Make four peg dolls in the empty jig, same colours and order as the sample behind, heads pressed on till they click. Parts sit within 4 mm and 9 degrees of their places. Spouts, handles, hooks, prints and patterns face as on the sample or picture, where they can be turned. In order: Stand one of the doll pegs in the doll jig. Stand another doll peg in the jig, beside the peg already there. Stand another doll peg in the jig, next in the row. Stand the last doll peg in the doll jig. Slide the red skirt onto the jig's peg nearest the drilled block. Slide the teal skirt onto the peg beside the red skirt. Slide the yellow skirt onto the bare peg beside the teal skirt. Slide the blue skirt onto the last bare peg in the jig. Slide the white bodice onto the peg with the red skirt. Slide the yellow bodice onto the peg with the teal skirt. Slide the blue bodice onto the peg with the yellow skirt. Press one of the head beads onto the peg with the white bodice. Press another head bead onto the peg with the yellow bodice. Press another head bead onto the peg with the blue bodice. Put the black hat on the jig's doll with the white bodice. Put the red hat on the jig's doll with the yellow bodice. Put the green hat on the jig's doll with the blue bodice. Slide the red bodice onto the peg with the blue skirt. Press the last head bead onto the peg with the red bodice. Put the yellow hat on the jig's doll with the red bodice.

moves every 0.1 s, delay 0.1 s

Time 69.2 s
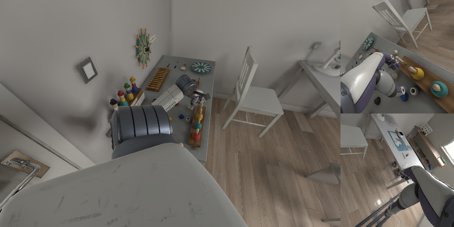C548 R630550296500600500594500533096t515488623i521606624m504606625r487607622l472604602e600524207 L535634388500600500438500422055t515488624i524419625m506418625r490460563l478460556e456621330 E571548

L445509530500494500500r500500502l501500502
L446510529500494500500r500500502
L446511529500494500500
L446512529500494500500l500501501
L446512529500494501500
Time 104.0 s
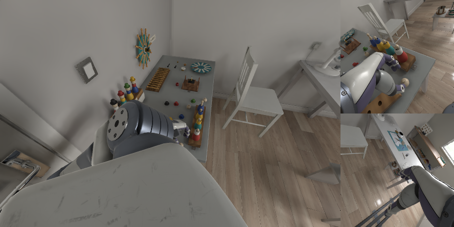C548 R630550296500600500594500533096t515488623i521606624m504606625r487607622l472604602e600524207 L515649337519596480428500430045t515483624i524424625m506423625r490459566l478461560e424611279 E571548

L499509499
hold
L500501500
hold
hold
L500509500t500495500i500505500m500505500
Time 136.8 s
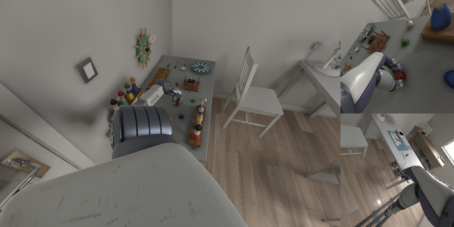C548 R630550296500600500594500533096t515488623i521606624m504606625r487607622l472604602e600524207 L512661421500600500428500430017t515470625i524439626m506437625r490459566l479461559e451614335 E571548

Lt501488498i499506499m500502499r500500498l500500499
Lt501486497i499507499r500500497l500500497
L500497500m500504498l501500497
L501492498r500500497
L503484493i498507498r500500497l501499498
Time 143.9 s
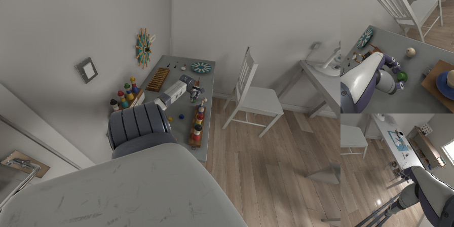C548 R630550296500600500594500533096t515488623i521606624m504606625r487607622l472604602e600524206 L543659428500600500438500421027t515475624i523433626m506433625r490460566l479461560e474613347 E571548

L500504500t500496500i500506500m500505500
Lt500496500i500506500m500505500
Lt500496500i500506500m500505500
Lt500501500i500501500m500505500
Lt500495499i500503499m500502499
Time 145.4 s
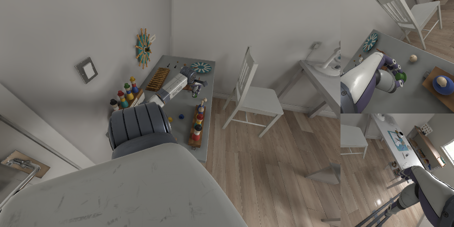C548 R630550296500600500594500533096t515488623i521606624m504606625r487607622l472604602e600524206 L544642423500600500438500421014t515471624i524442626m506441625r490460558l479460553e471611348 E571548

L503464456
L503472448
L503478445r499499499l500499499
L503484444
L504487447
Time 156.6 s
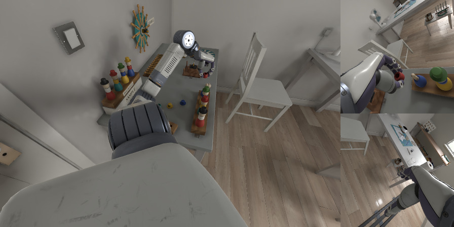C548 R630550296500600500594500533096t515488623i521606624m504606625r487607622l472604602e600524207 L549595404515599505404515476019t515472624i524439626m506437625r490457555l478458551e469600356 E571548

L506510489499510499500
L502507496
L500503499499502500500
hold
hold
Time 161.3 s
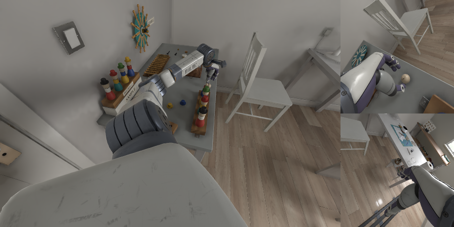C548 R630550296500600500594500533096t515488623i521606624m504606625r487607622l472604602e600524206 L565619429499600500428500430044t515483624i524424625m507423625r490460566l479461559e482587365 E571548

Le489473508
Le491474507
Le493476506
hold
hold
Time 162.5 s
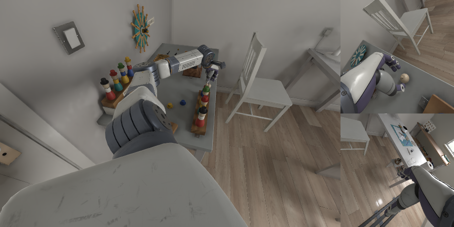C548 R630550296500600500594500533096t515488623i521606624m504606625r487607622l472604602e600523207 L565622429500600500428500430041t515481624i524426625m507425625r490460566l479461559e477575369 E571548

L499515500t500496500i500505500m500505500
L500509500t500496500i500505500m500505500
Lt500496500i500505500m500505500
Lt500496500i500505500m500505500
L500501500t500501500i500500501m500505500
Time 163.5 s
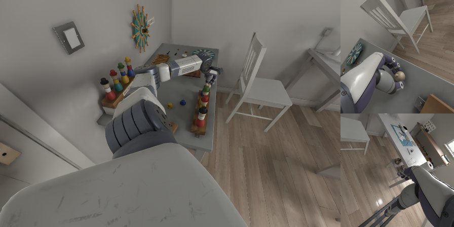C548 R630550296500600500594500533096t515488623i521606624m504606625r487607622l472604602e600524207 L565628429500600500428500430023t515473624i524435625m506435625r490460564l479461557e477577368 E571548

L497483495500510500500i499508498r500500497
L495476490500515500500m500507497l500500498
L492468483500517500500r500500497l500500498
L488464476500517500500t501485496m499507497l500500498
L485460469500517500500t501483495i498509497m499508497r500499497l500499498
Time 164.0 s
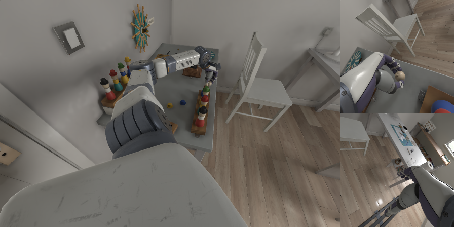C548 R630550296500600500594500533096t515488623i521606624m504606625r487607622l472604602e600524206 L563620425500600500418500443023t515473624i524435625m507436625r490460560l479461554e472571369 E571548

L483457463500518500500t501481494i498510497l500499498
L483456460499518500500t501480494i498511497m500509497e472423491
L482459460499517500500r499499498l500499499e478431487
L482468464499517500500
L484479469499516500500t502480494r500499499l500499499
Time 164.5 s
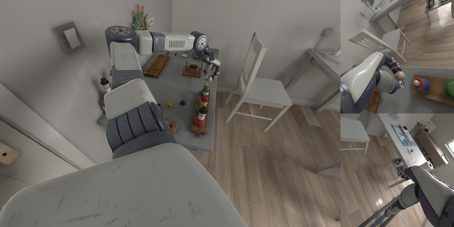C548 R630550296500600500594500533096t515488623i521606624m504606625r487607622l472604602e600524207 L556601409500600501405500469022t515473624i523435625m506436625r490459557l478459552e460542367 E571548

L489494479499513500500
L494503489499509500500
L498507496499505500500
hold
hold
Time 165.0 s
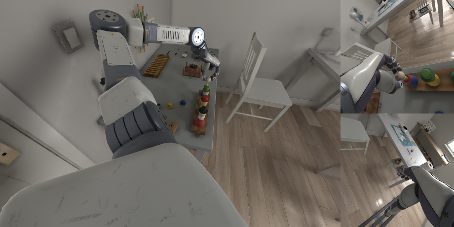C548 R630550296500600500594500533096t515488623i521606624m504606625r487607622l472604602e600523206 L551597399500600500401500488022t515473624i523435625m506436625r490458556l478458551e455535363 E571548

hold
hold
hold
L501504500t503469488i498516494m499515493r499499500l500500501
L500508500t505460481i497521492m499519490
L500511500t505459480m499520490
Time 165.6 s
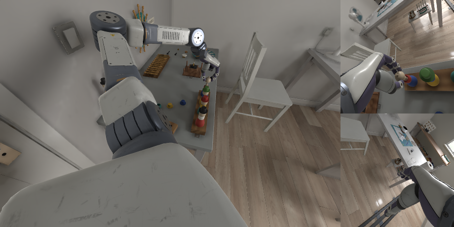C548 R630550296500600500594500533096t515488623i521606624m504606625r487607622l472604602e600523207 L551598399500600500401500488021t515472624i523435625m506436625r490457556l478458551e455535363 E571548

L500512501t505459480i497523492l501500500
L500512500i498523491
L500513500m499520490
L500513500
L500514500
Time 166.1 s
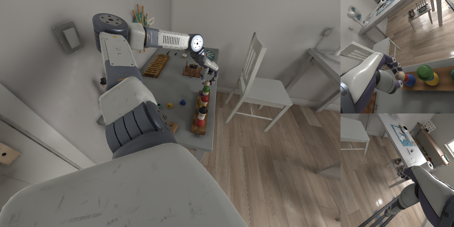C548 R630550296500600500594500533096t515488623i521606624m504606625r487607622l472604602e600523206 L551603399500600500401500488021t514472624i526436625m508436625r490457556l478458551e455536364 E571548

L500515500
L500517500
L500517501
L499517501
hold
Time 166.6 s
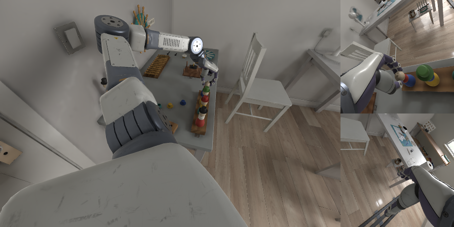C547 R630550296500600500594500533096t515488623i521606624m504606625r487607622l472604602e600524207 L552604400502600501401502487021t513472624i526437625m508436624r490457556l478458551e456538365 E571548

hold
L499507500t503477493i497510497m498510496
L499498500t501500500i500501500m500501500
L500493500499502501500t500502500i500498500m500498500
L499488500500503500500t500503500i501496500m501496500
L497477499500505500500t500507500i500491500m500491500r500501502l500501501
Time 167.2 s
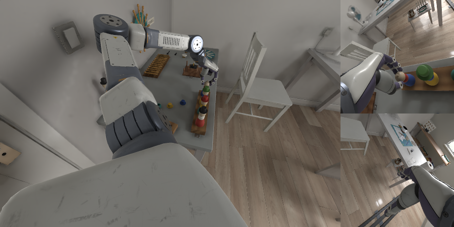C548 R630550295500600500594500533096t515488623i521606624m504606625r487607622l472604602e600523206 L551603399500600500401500489026t513476624i526435625m508435625r490457556l478458551e455537364 E571548

L492470497500506500500t501507500i499491500m499491500r500502504l500502504
L479472494500507500500t502504500i498494500m498495500r500501503l500501503
L465481489500508500500t502500500r501503504l501501506
L453498486500508500500m499501500r500501505
L450513484500508500500l501501504
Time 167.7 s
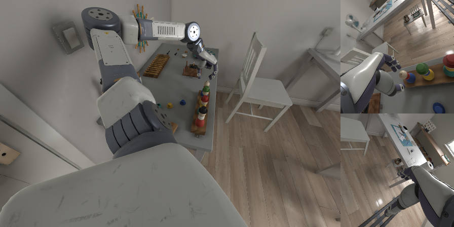C548 R630550296500600500594500533096t515488623i521606624m504606625r487607622l472604602e600523206 L542592396500600500400500500040t515481624i525426625m507426625r490460561l478460557e446529358 E571548

L450525485500508500500i499500500r500499503
L452530486500508500500m500500501
L453534486499508501500r500500501e477498482
L454535486499507501500r500500501
L456534486500507501500
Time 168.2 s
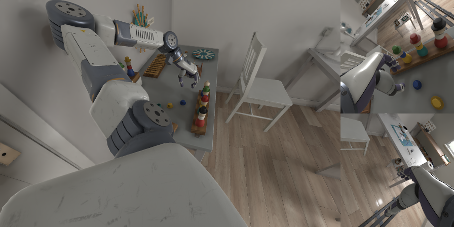C548 R630550296500600500594500533096t515488623i521606624m504606625r487607622l472604602e600523206 L521603390501600500401501511039t515480624i524426625m506427625r490460565l479461559e436528350 E571548

L458532487500508500500
L465529489500508500500
L473525492500508500500
L482519495500506501500
L490513497500504501500
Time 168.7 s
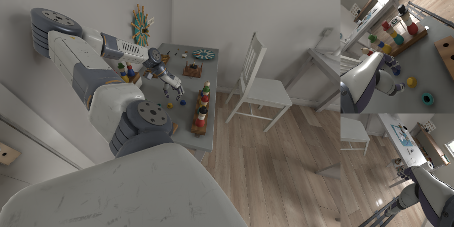C548 R630550296500600500594500533096t515488623i521606624m504606625r487607622l472604602e600524206 L502619384501600500403501524039t515480624i523426625m506427625r490460566l479461559e428532344 E571548

L496507498
L499503499500501500500
hold
hold
L500507501t500495500i500504500m500505500
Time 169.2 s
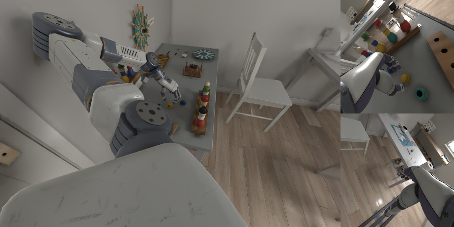C548 R630550296500600500594500533096t515488623i521606624m504606625r487607622l472604602e600524206 L500621383500600500404500527039t515480624i523426625m506427625r490460566l479461559e428533344 E571548

L500515501
L500519500m500505499
L500517500t500496500i500504500m500505499
L500512500m500505500
L500508500t500497500i500503500
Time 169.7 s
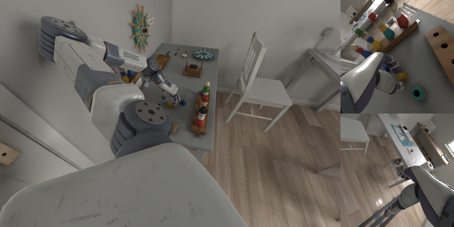C548 R630550296500600500594500533096t515488623i521606624m504606625r487607622l472604602e600523206 L500628383500600500404500527027t515475624i523432625m506434625r490460566l479461559e429535346 E571548

Lt500496500i500503500m500504500
Li500503500m500505500
Lt500496500i500503500m500505500
Lt500499500i500504500m500502500
Lt500501500m500499500
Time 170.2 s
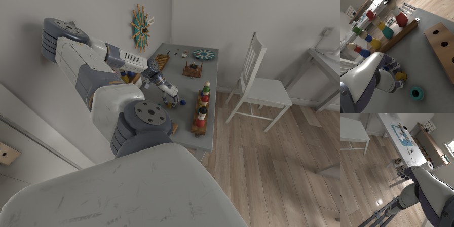C548 R630550296500600500594500533096t515488623i521606624m504606625r487607622l472604602e600523206 L500629384500600500404500527018t515471625i523436625m506439626r490460566l479461559e429536347 E571548

Li500504501
Li500504501
Li500503500
L500497500t500494499i500501499m500503499
L500492500t500491498i500501498m500504498r500500497l500500498
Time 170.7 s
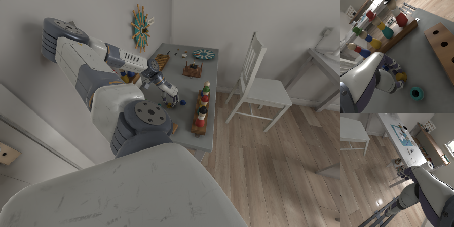C548 R630550296500600500594500533096t515488623i521606624m504606625r487607622l472604602e600523207 L500629384500600500404500527019t515473625i524440626m506438626r490460566l479461559e429536347 E571548

L503484501
L506477502t501492498i499504499m500504499r500500497l501500497
L514471504t501491498i499505499r500500497e504489500
L522468507t501490498i499506499m499505499r500500497l501499497
L533467510m499505498r500500497
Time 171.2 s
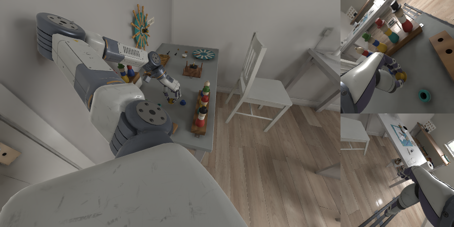C548 R630550296500600500594500533096t515488623i521606624m504606625r487607622l472604602e600523207 L504619385500600500404500527015t515470624i524439625m507440625r490460562l479461556e429533345 E571548

L541467513r500500497l500500498
L547469514r500499497l500500498
L550471515
L551472516
L551472516r499499499l500499499
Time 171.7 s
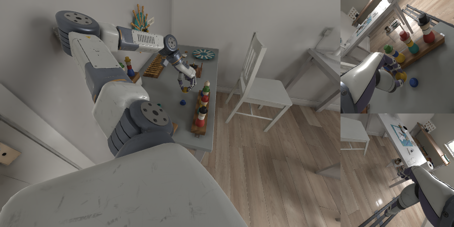C548 R630550296500600500594500533096t515488623i521606624m504606625r487607622l472604602e600523207 L524604391500600500404500527015t515470624i524440626m506440625r491459558l479460553e437533353 E571548

L549473515
L547476514
L542480513r500499499l500499499
L534487511500500500500
L524493508
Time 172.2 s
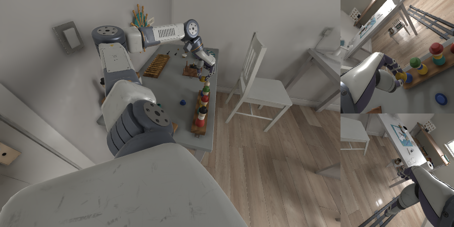C548 R630550296500600500594500533096t515488623i521606624m504606625r487607622l472604602e600523207 L546593397500600500404500527015t515470624i524440626m506440625r490458557l478459552e453544364 E571548

L515499504
L507501502
hold
L500500500
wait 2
L500501500
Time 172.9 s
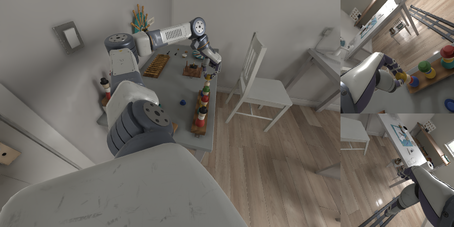C548 R630550296500600500594500533096t515488623i521606624m504606625r487607622l472604602e600523207 L551592399500600500404500527015t515470624i524440626m506440625r490458556l478458551e459550367 E571548

L500504500
L501506500
L501507500
L501506500
L500506500
L500505500
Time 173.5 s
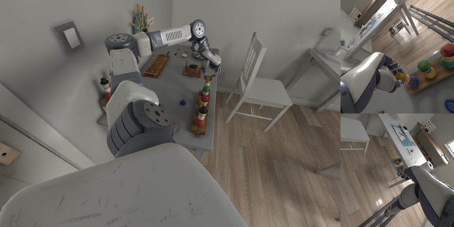C548 R630550296500600500594500533096t515488623i521606624m504606625r487607622l472604602e600523206 L551595399500600500404500527015t515470624i524440626m506440625r490458556l478458551e459550367 E571548

L500506500
L500506500
L500506500
L500504500
hold
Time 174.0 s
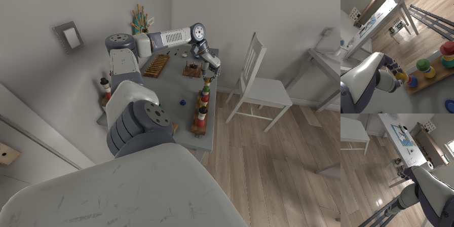C548 R630550296500600500594500533096t515488623i521606624m504606625r487607622l472604602e600523206 L551598399500600500404500527015t515470624i524440626m506440625r490458556l478458551e459550367 E571548

hold
L500499500t501493498i499504498m500503499r500499500
L500497500t500498500i500502500m500501500
L500493500t500501500i500499500m500499500r500501500
L500487500t500503500i500497500m500497500r500501500
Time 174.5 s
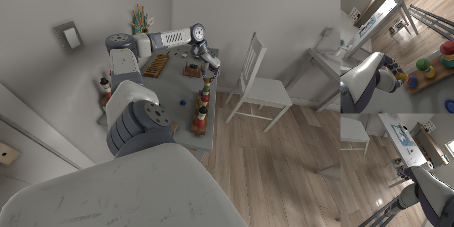C548 R630550296500600500594500533096t515488623i521606624m504606625r487607622l472604602e600523206 L551598399500600500404500527015t515470625i524439625m506440625r490457556l478458551e459550367 E571548

L501475499t500505500i500494500m500495500
L505465498t500516500i500482500m500483500r500500503l500501501
L517458495t500514500m500483500r500501504l501502505
L530459492t500509500r500501508l500501504
L536466490l500501503
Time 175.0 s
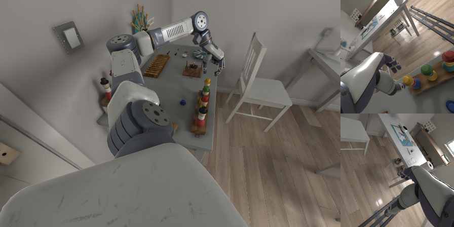C548 R630550296500600500594500533096t515488623i521606624m504606625r487607622l472604602e600523207 L555583398500600500404500527048t515485625i524422626m506423625r490459560l478460554e466555369 E571548

L535475491l500500502
L526484493r500500502
L517490495l501500502
L508495498
Ll500500502
